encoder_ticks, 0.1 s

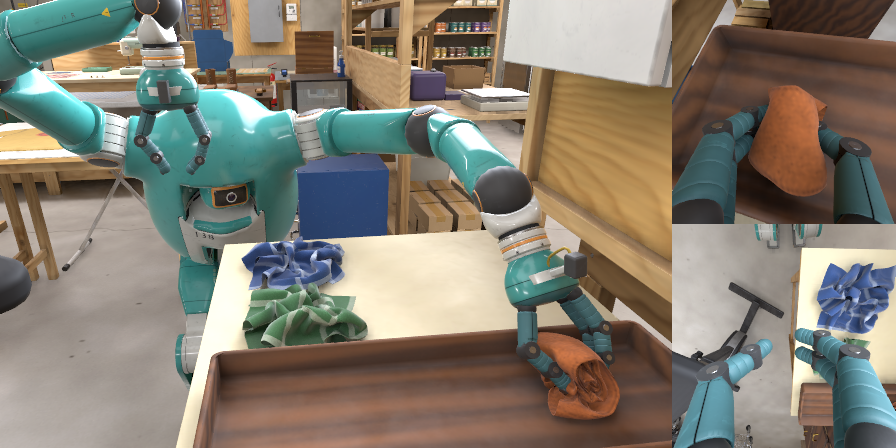R joints 156 53 -78 94 124 -103 -11, 438 -36 1011, 0 0 -100, 0 100 0, 24, tips 0 -22 145, 12 20 146, -12 20 146. L joints 126 67 -99 49 -90 47 -69, 824 439 834, 64 17 -75, 12 -99 -11, 22, tips 0 21 145, 12 -16 146, -12 -18 146. Torso joints 270. Base. Camera 1220 83 1219, -91 16 -39, 18 98 -1
3819,2652,1159,3120,3464,882,1929,24,0,-22,145,12,20,146,-12,20,146,3485,2808,924,2604,1023,2578,1263,22,0,21,145,12,-16,146,-12,-18,146,270,0,0,2048

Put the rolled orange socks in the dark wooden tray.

3819,2651,1159,3120,3464,881,1928,25,0,-22,145,12,20,146,-12,20,146,3476,2809,927,2600,1026,2571,1257,20,0,20,146,12,-15,146,-12,-17,146,270,0,0,2048
